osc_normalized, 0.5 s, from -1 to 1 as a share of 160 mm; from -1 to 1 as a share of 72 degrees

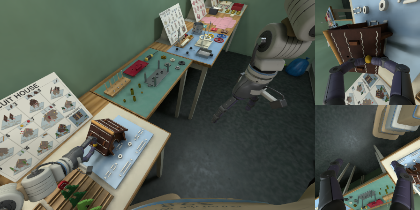R 294 -331 311, 0 0 -100, -11 99 0, 123, tips 0 -70 146, 0 70 147. L 426 176 91, 69 -45 -56, -38 44 -82, 11, tips 0 16 130, 0 -12 130. Base. Camera 90 -20 673, 63 -17 -76, -26 -97 0

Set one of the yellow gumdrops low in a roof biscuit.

[-0.002, 0.000, 0.000, 0.000, 0.000, 0.000, -0.95, 0.000, 0.000, 0.000, 0.000, 0.000, 0.000, 0.000, 0.000, 0.000, 0.000, 0.000, 0.000, 0.61, 0.000, 0.068, 0.017, 0.000, -0.097, 0.023, 0.000, 0.000, 0.000]
